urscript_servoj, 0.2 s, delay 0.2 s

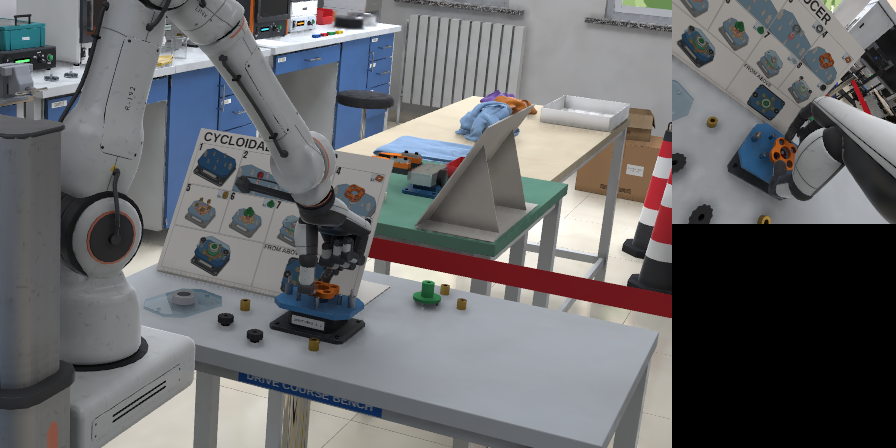R joints 25 8 132 71 16 -100, 544 -148 920, 2 -4 -100, 100 0 2, 27, tips 23 33 156, 24 98 156, 9 64 89, -14 61 79, -32 60 72. Torso joints 536. Base. Camera -1169 -852 1565, 89 36 -27, 39 -92 7
servoj([0.4322, 0.1444, 2.3071, 1.2430, 0.2766, -1.7399])
rq_move(205)
set_thumb([0.023, 0.033, 0.156])
set_index([0.024, 0.098, 0.156])
set_middle([0.009, 0.064, 0.089])
set_ring([-0.014, 0.061, 0.079])
set_little([-0.032, 0.060, 0.072])
set_torso([0.536])
set_base([0.000, 0.000, 0.0000])

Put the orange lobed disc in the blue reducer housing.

servoj([0.4319, 0.1489, 2.3080, 1.2673, 0.2747, -1.7631])
rq_move(234)
set_thumb([0.025, 0.044, 0.152])
set_index([0.026, 0.087, 0.152])
set_ring([-0.015, 0.062, 0.079])
set_little([-0.031, 0.059, 0.072])
